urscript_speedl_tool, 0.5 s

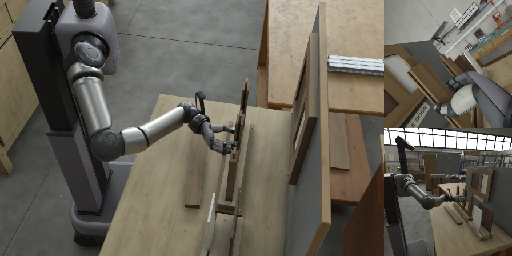R 122 897 767, 97 -6 -23, -24 -3 -97, 32, tips 13 13 104, 17 57 105, 3 57 105, -11 57 102. Base. Camera 1969, 0 74 67, 100 1 0

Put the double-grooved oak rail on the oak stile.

speedl(in_tool([-0.023, -0.001, -0.002, 0.00, 0.00, 0.00]), a=5)
rq_move(200)
set_thumb([0.000, 0.000, 0.000])
set_index([0.000, 0.000, 0.000])
set_middle([0.000, 0.000, 0.000])
set_ring([0.000, 0.000, 0.000])
set_base([0.000, 0.000, 0.000])
